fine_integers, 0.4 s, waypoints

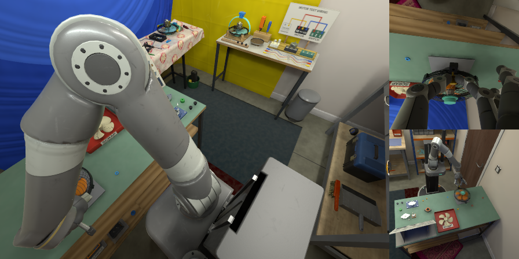R 392 318 136, 47 11 -87, -15 99 4, 6, tips 0 -17 176, 30 102 173, 0 12 178, -30 101 173. Base. Camera -14 100 778, 37 -46 -81, -78 -63 0
39198,31798,13584,-1837,26317,1069,572,0,-1744,17578,3034,10162,17276,0,1158,17837,-3034,10111,17300,0,0,0

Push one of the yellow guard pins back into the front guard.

39153,31894,12573,-1833,26320,1071,0,0,-1432,17474,3034,11003,16809,0,710,17624,-3034,11005,16833,-1,0,5
